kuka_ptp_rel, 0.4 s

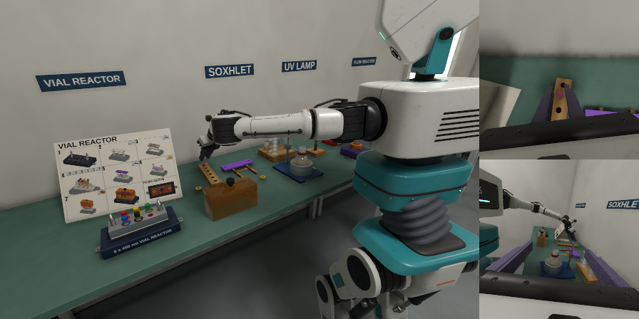R joints 34 38 -16 95 127 -80 117, 449 -102 1085, -8 99 -7, 100 8 3, 128. L joints 81 74 -91 80 -119 52 49, 585 601 902, 53 31 -79, 50 -86 0, 27. Torso joints 351. Base. Camera -448 614 1331, 90 -17 -41, -20 -98 -5

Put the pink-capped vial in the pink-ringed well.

L: PTP_REL {A1 -0.36, A2 -0.20, A3 -0.09, A4 -0.18, A5 -0.21, A6 -0.37, A7 0.30}
